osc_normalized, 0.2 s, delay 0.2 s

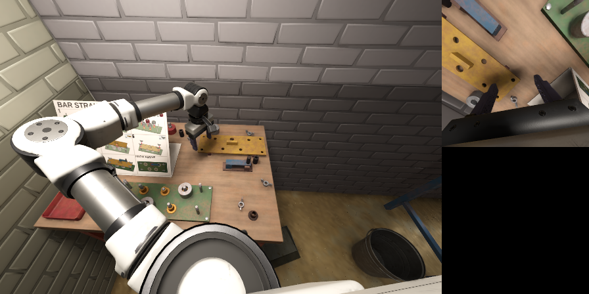R 731 6 107, -1 -1 -100, -69 73 0, 76. Base. Camera 247 -10 629, 64 -9 -76, -13 -99 0

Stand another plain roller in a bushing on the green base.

[0.270, -0.116, -0.037, -0.003, -0.001, -0.150, -0.39, 0.000, 0.000, 0.000]
